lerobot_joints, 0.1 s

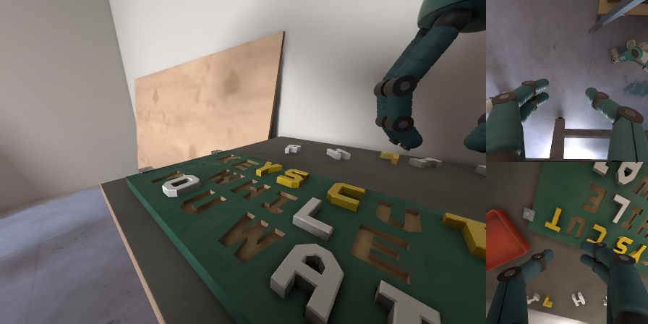R joints 115 61 -69 123 102 -92 -3, 401 -100 104, 0 0 -100, -2 100 0, 40, tips 0 -29 146, 12 28 147, -12 28 146. L joints 80 142 -76 98 -58 78 -139, 252 637 152, 0 0 -100, -43 -90 0, 56, tips 0 37 145, 12 -35 147, -12 -36 146. Torso joints 387. Base. Camera 183 32 131, 88 32 -34, 34 -94 0
{"right_j1.pos": 114.7, "right_j2.pos": 61.4, "right_j3.pos": -69.3, "right_j4.pos": 123.0, "right_j5.pos": 101.6, "right_j6.pos": -91.5, "right_j7.pos": -3.3, "right_grip.pos": 32, "right_thumb_x.pos": 0.0, "right_thumb_y.pos": -29.1, "right_thumb_z.pos": 145.7, "right_index_x.pos": 11.5, "right_index_y.pos": 28.0, "right_index_z.pos": 146.9, "right_middle_x.pos": -11.5, "right_middle_y.pos": 28.0, "right_middle_z.pos": 146.5, "left_j1.pos": 80.2, "left_j2.pos": 142.4, "left_j3.pos": -76.2, "left_j4.pos": 98.3, "left_j5.pos": -57.5, "left_j6.pos": 78.0, "left_j7.pos": -139.1, "left_grip.pos": 44, "left_thumb_x.pos": 0.0, "left_thumb_y.pos": 37.4, "left_thumb_z.pos": 145.4, "left_index_x.pos": 11.5, "left_index_y.pos": -35.4, "left_index_z.pos": 146.6, "left_middle_x.pos": -11.5, "left_middle_y.pos": -36.1, "left_middle_z.pos": 146.4, "t1.pos": 386.6, "forward.pos": 0.0, "left.pos": 0.0, "turn_left.pos": 0.0}

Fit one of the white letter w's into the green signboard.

{"right_j1.pos": 112.0, "right_j2.pos": 65.2, "right_j3.pos": -68.4, "right_j4.pos": 120.3, "right_j5.pos": 100.6, "right_j6.pos": -92.2, "right_j7.pos": -19.3, "right_grip.pos": 58, "right_thumb_x.pos": 0.0, "right_thumb_y.pos": -45.7, "right_thumb_z.pos": 145.5, "right_index_x.pos": 11.5, "right_index_y.pos": 44.3, "right_index_z.pos": 146.8, "right_middle_x.pos": -11.5, "right_middle_y.pos": 45.0, "right_middle_z.pos": 146.3, "left_j1.pos": 80.2, "left_j2.pos": 142.4, "left_j3.pos": -76.1, "left_j4.pos": 98.3, "left_j5.pos": -57.5, "left_j6.pos": 78.0, "left_j7.pos": -139.0, "left_grip.pos": 44, "left_thumb_x.pos": 0.0, "left_thumb_y.pos": 37.1, "left_thumb_z.pos": 145.3, "left_index_x.pos": 11.5, "left_index_y.pos": -36.1, "left_index_z.pos": 146.7, "left_middle_x.pos": -11.5, "left_middle_y.pos": -36.3, "left_middle_z.pos": 146.3, "t1.pos": 386.6, "forward.pos": 0.2, "left.pos": 0.1, "turn_left.pos": 0.0}
